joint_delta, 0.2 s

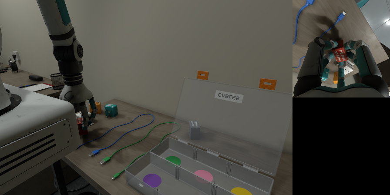R joints -32 27 133 1 20 -43, 374 202 808, 0 1 -100, 28 96 1, 40, tips 0 -30 146, 22 -7 146, 14 18 146, -19 26 146, -22 -7 146. Torso joints 663. Base. Camera 14 -338 1120, 77 54 -35, 56 -83 -4

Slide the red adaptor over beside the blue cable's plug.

R522503511481489406485t500511496i487502494m491491494r508487494l514505493 B500500500
